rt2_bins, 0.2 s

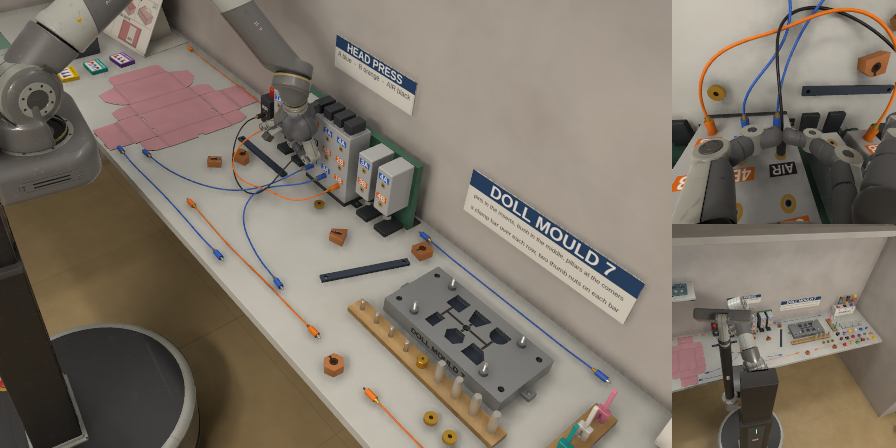R 672 8 109, 21 20 -96, -14 97 18, 0, tips 0 -14 160, 30 126 155, 0 7 162, -30 126 156. Base. Camera -28 -1224 1107, 42 62 -66, 86 -51 6

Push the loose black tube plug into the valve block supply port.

0 131 128 128 128 128 128 255 128 128 128 128 128 128 128 128 128 128 128 128 128 128 128
